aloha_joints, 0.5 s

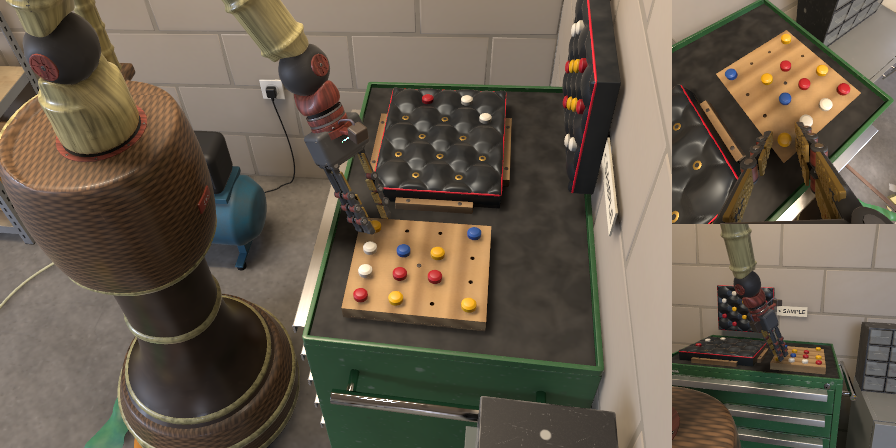R joints 6 5 44 102 -75 16 -77, 593 -131 34, 38 -30 -87, -62 -79 0, 36. Torso joints 334. Camera 770 -910 899, -20 64 -74, 98 18 -11
[0.105, 0.089, 0.763, 1.775, -1.304, 0.271, -1.347, 0.27, 0.334]

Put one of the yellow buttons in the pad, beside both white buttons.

[0.105, 0.082, 0.803, 1.748, -1.337, 0.270, -1.315, 0.00, 0.334]
